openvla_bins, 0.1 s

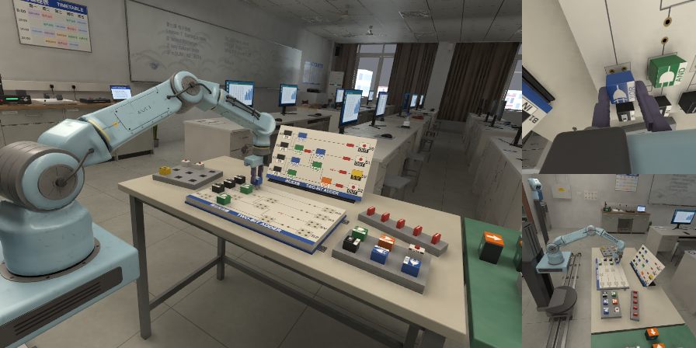R -7 9 1082, -7 95 31, -56 22 -80, 33. Base. Camera 415, 7 -95 -31

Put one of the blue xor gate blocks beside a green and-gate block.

128 132 130 128 128 128 0 128 128 128
